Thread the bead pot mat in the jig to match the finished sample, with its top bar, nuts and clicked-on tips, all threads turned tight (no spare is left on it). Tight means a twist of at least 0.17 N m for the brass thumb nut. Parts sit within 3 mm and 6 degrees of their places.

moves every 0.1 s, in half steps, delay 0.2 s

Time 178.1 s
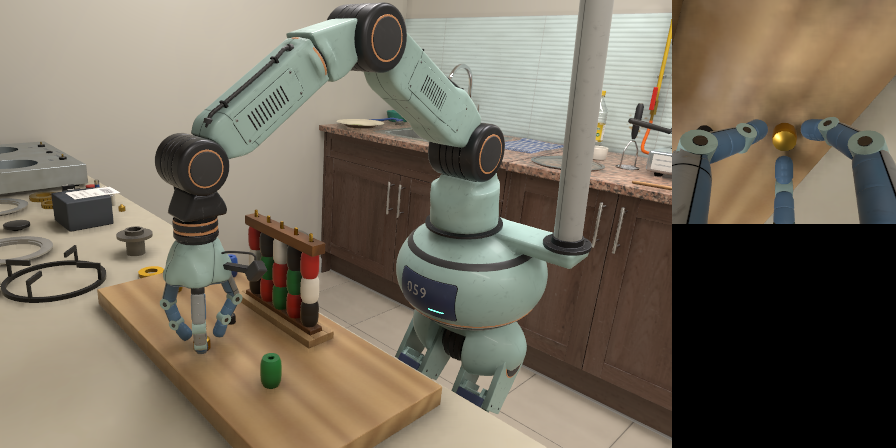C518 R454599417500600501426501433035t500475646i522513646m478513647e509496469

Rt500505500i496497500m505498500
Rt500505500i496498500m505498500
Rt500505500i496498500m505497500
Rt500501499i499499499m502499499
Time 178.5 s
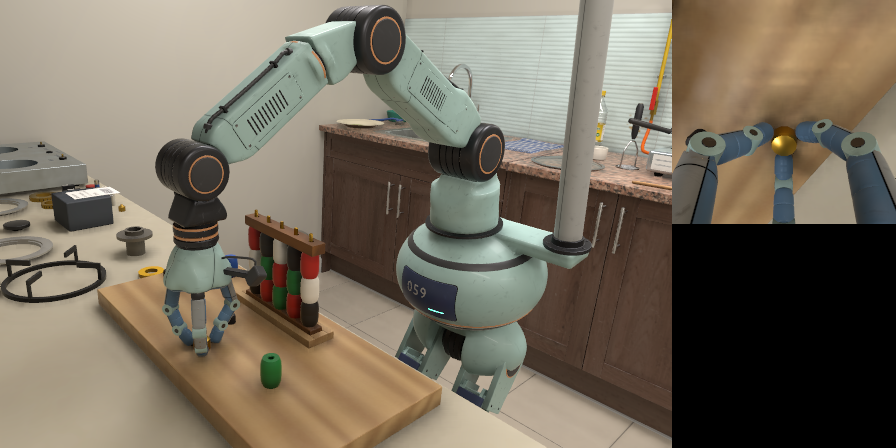C518 R454601417500600501426501433024t500481647i518510647m482510647e509497468

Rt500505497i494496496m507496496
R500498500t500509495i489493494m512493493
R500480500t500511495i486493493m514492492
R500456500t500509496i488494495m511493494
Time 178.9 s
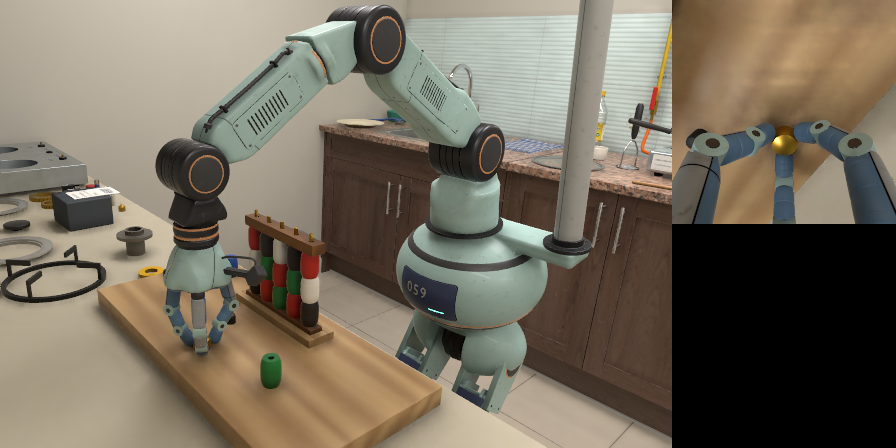C518 R454601417500600501426500433021t500482647i517509646m484510647e509497468

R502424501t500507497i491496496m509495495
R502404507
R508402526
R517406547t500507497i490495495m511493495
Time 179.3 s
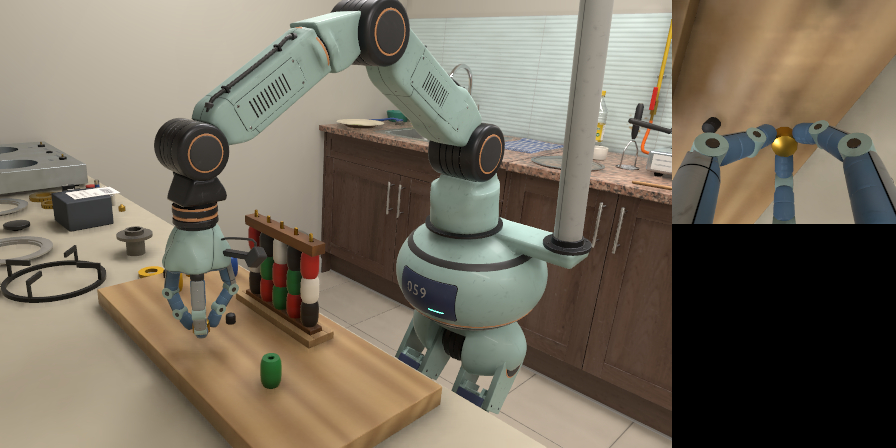C518 R454591417500600501426500433019t500484646i516508646m484509646e511492470

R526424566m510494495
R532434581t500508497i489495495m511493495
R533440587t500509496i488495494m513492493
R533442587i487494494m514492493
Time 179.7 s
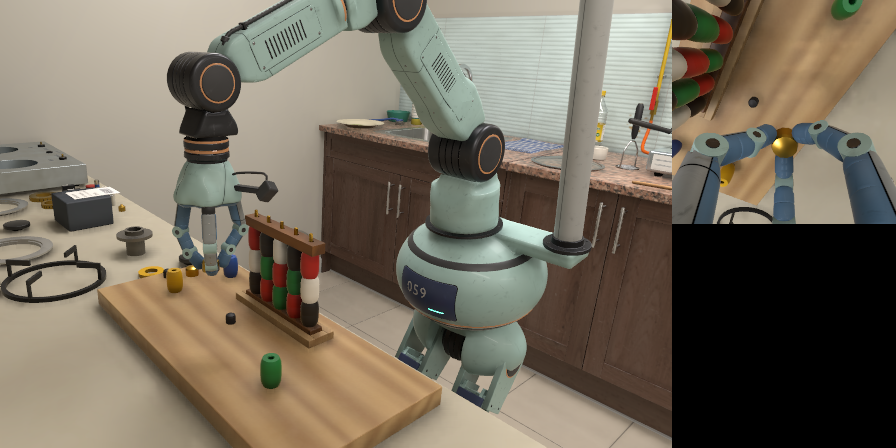C518 R457572427500600500426500433019t500484646i516508646m484509646e519479480

R533442587
R531448583
R524476562501500498500
R515504541
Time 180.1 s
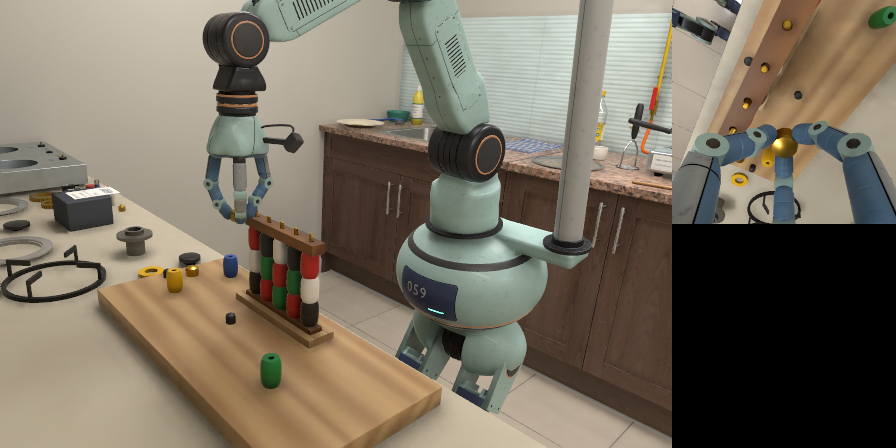C518 R464559446500600500426500433018t500484646i515508646m484509646e530466493

R506512519t500508496i490496495m512493494
Rt500506497i492497496m510494495
hold
hold
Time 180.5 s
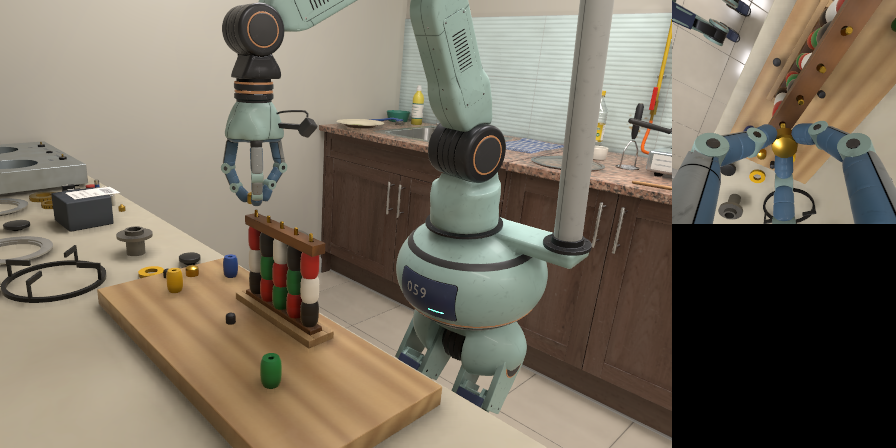C518 R468557456500600500426500433018t500484646i515508646m484509646e536462499

R500502500
R502508501
R503510502
R504510501
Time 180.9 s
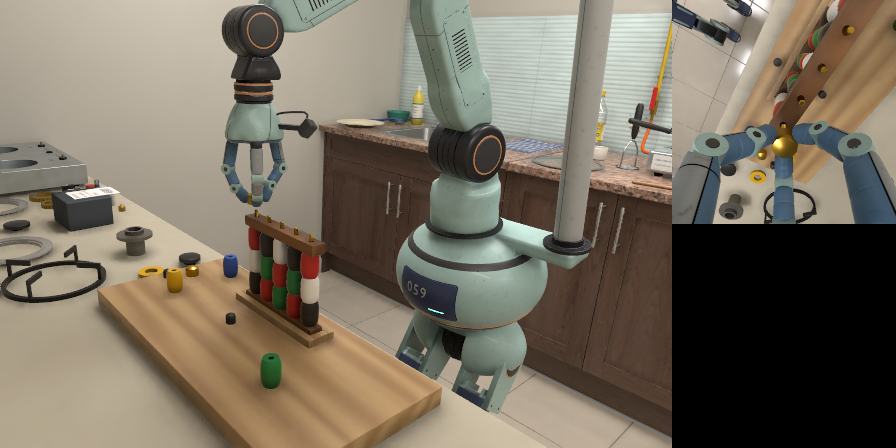C518 R468557456500600500426500433019t500484646i515509646m484509646e535462499

R503510500
R500512500
R500512500
R500512500
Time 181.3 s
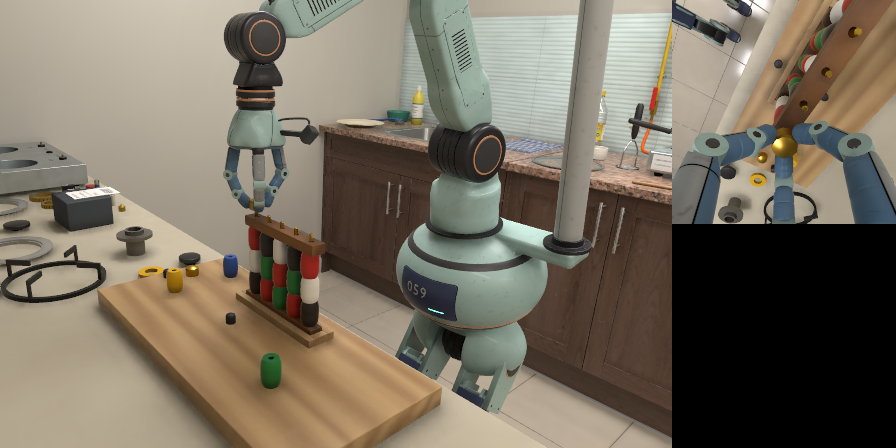C518 R469560456500600500426500433019t500484646i515509646m484509646e535462498

R500510500
hold
R500500500t500507497i490496495m512493494
Rt500508497i489495495m513493494
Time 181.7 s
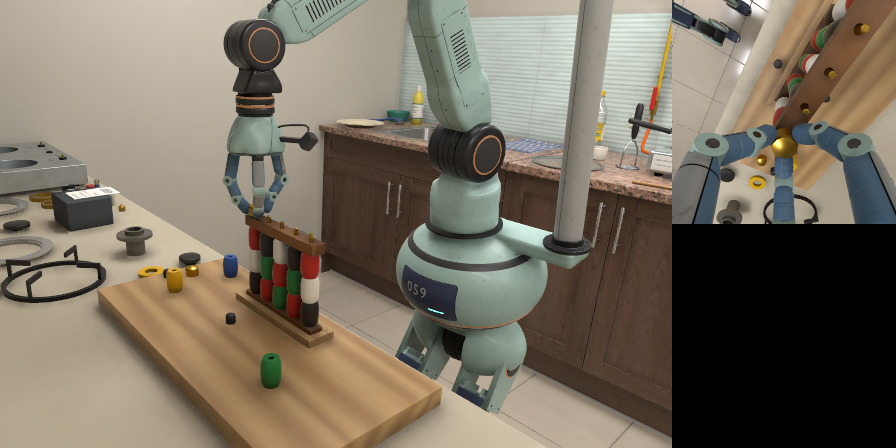C518 R468562456500600500426500433019t500484646i515509646m484509646e534463498

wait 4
Rt500506497i491497496m511494495
Rm510494495
hold
R498500499500512500500i492497497
R498500499500530500500
R498502499500556500500
R498502499500582500500
R497502500500594500500i490497496m511494495
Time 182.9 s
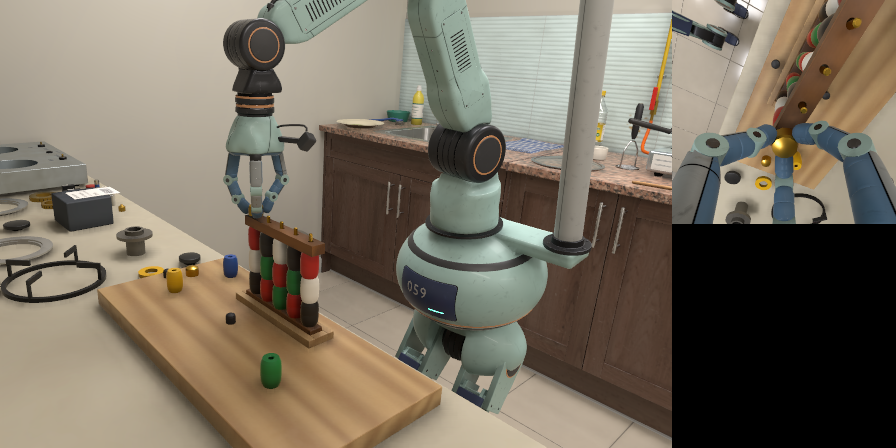C518 R468562456500600500419500441019t500484646i516509646m484509646e534463498

R499502502502598501500t500507497i489496495m512493494
R499502502502598501500t500509496i487496494m513492493
R500502500500596500500i486496494
R499502502500598500500
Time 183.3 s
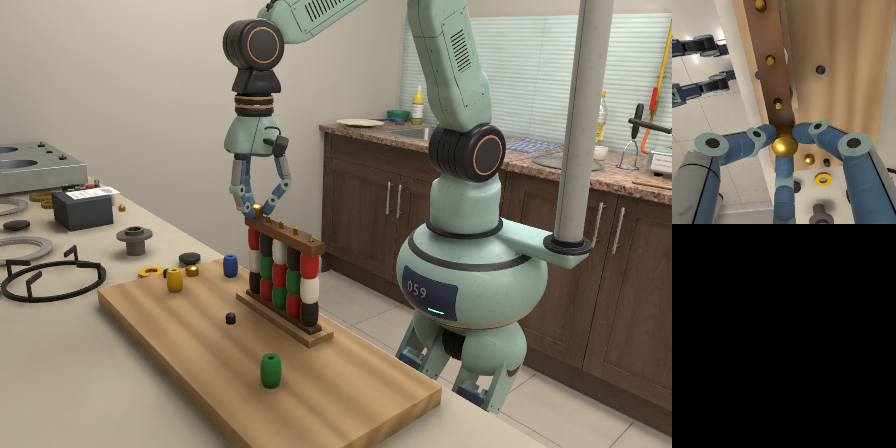C518 R468562456500600500400500505019t500484646i516508646m485509646e534463498

R499502502500598500500
R500502500500598500500
R500502500502596501500
R499502502502598501500
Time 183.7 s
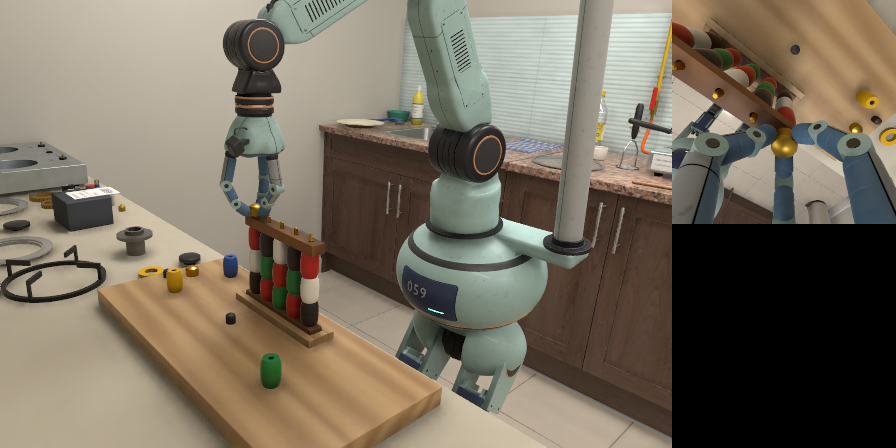C518 R468562456500600500429500571018t500484646i515508646m485509646e534463498

R500502500500598500500
R500500500500596500500
R500500500500598500500
R500502500500598500500
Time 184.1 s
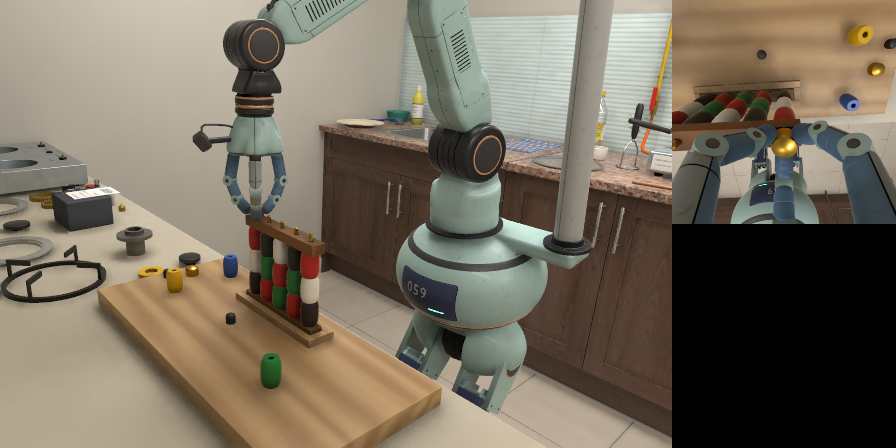C518 R468562456500600500495500600018t500484646i515508646m485509646e534463498

R500502500500594500500
R500500500503564500500
R500500500501524498500
R501502498500504500500t500506497i491498496m510493495
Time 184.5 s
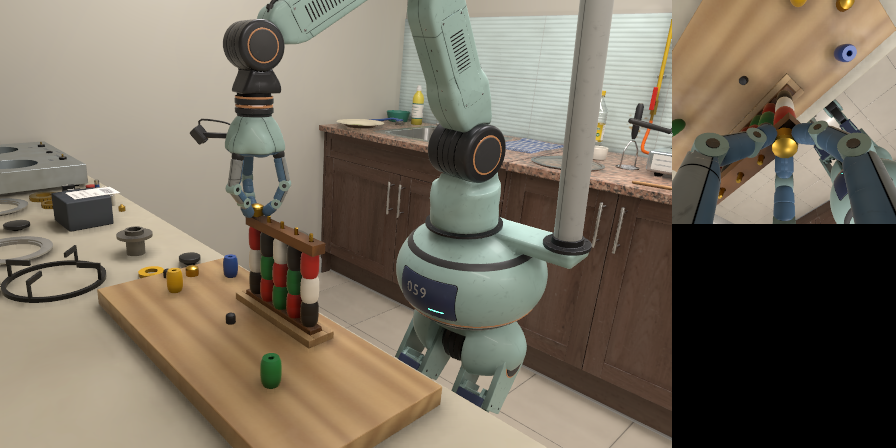C518 R468562456500600500563500578018t500484646i515508646m485509646e534463498

Rt500506498i491499497
Ri490498496
Ri490498496m509494495
R500500500500498500500t500503499i496499499m504497499
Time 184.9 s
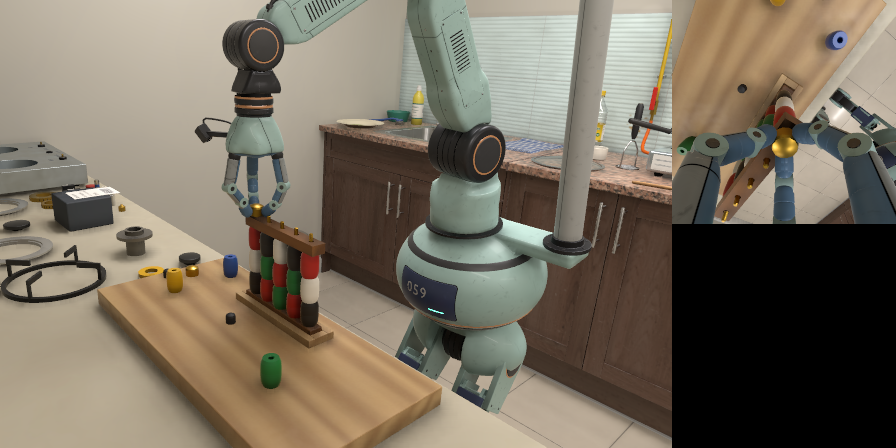C518 R468562456500600500571500570019t500484646i516509646m485509646e534463498

R500498500500494500500t500499500i501500500m499500500
R500498500500462500500t500497500i503501500m498501500
R501498498500422500500t500496500i503502500m497502500
R500496500498402499500
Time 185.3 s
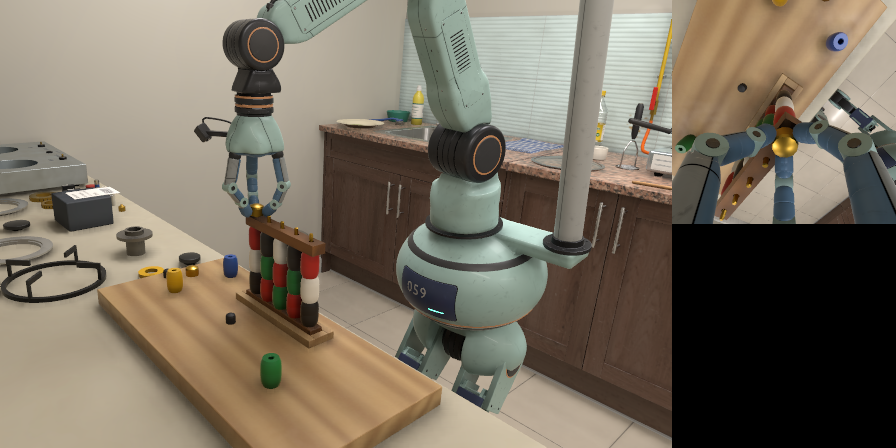C518 R468562456500600500567500574021t500482646i517509646m483510647e534463498

R500496500498398499500i501501500m499501500
R500496500500396500500t500499500m499500500
R500496500500396500500t500498500i501501500m499500500
R500498500500396500500
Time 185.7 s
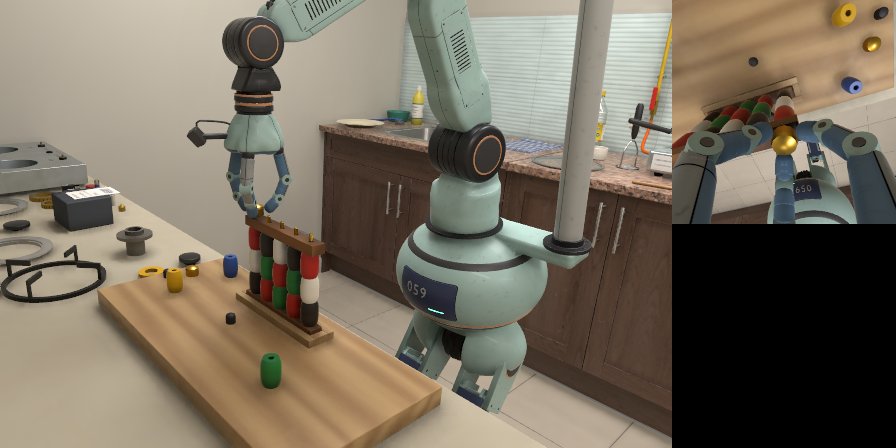C518 R468561456500600500501500600027t500479646i519511646m481511647e534463498

R500500500498396499500
R500500500498396499500
R500500500500398500500
R500500500500398500500
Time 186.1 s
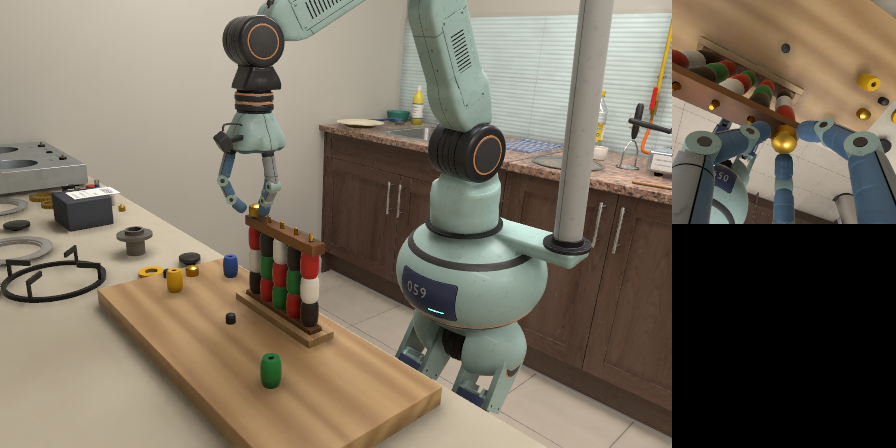C518 R468560456500600500430500572029t500477646i520511646m480511647e534463498

R500500500498398499500
R500500500498396499500
R500500500500396500500
R500500500500398500500
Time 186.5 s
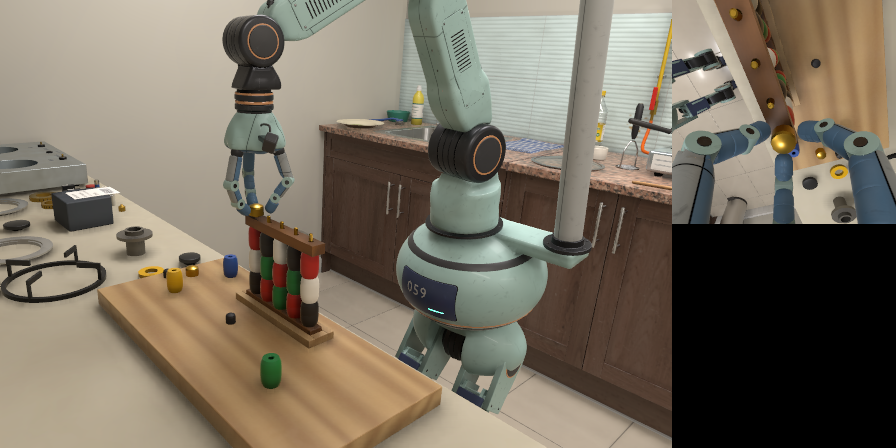C518 R468560456500600500400500502030t500477646i520511646m480511647e534463498

R500500500500396500500
R500500500500398500500
R500500500498398499500
R500500500498398499500
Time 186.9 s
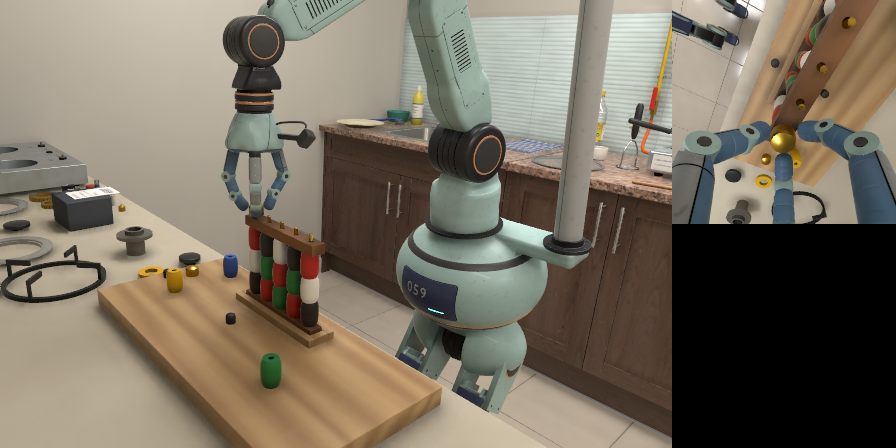C518 R468560456500600500427500431030t500477646i520511646m480511647e534463498

R500500500500398500500
R500500500500396500500
R500500500500396500500
R500500500500396500500
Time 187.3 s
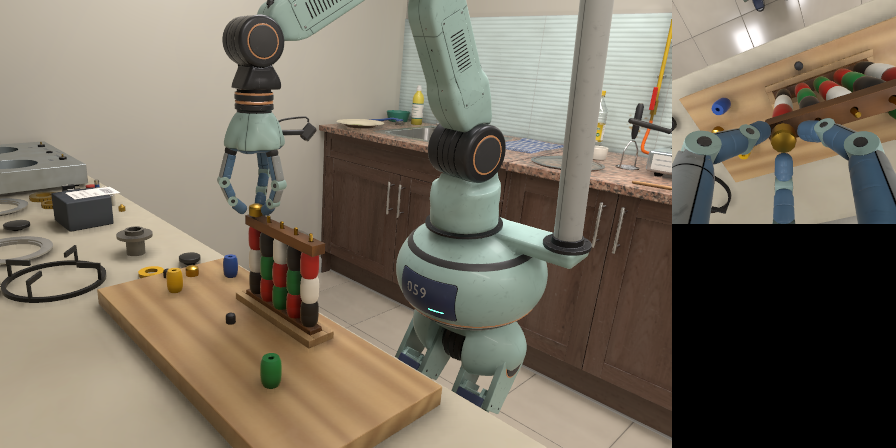C518 R468560456500600500496500400030t500477646i520512646m480511647e534463498

R500500500500398500500
R500500500500400500500
R500500500498396499500
R500500500498396499500
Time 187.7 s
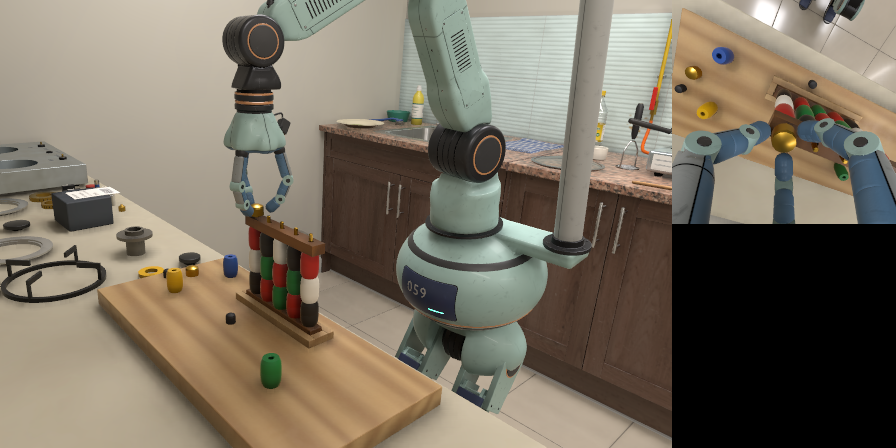C518 R468560456500600501567500426030t500477646i520512646m480511647e534463498

R500500500500396500500
R500500500499398502500
R500500500499400502500
R500500500500432500500
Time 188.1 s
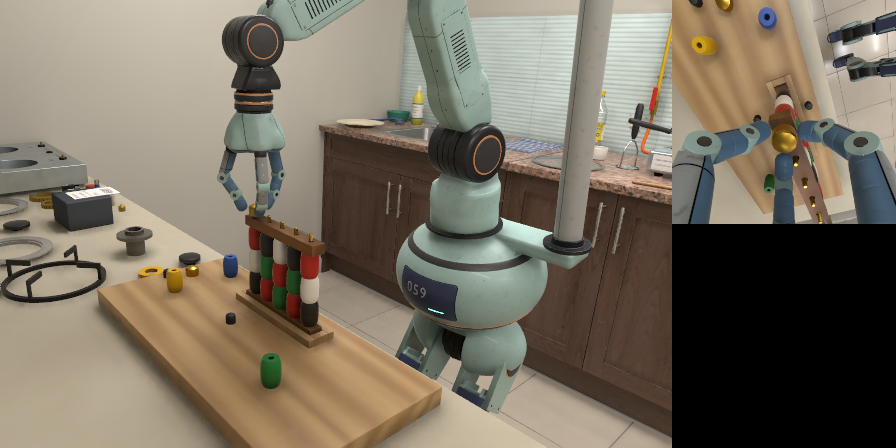C518 R468560456500600501600500495030t500477646i520512646m480511647e534463498

R500500500500472500500
hold
hold
R502500501500504500500t500503500i497499500m504498500
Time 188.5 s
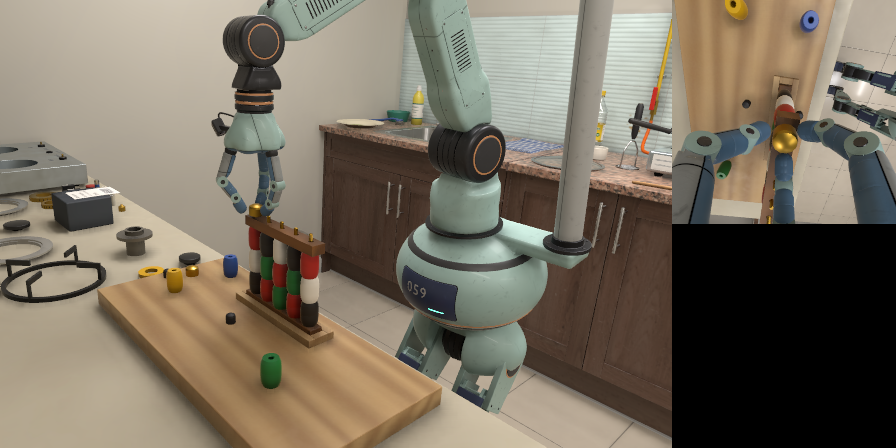C518 R468560456500600500594500535030t500477646i520511646m480511647e534463498

R502500501500506500500t500505500i496498500m505497500
R500502500500512500500
R500502500500524500500t500505500i496497500m505497499
R500502500501558498500t500501500i500499500m502499499
